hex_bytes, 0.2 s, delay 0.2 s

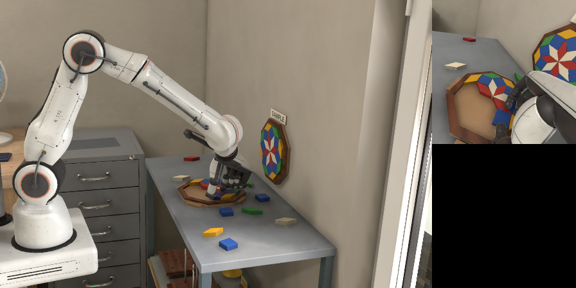R 24 595 1452, -21 97 12, 49 0 87, 22, tips 24 36 155, 24 96 157, 9 63 98, -14 57 87, -31 56 78. Base. Camera 618, 1 28 96, 100 -3 0

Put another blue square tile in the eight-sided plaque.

73D6AE7A27E37FF88AD497FD7F07FF80080E8008008008008007FF80D7FA801817800800800
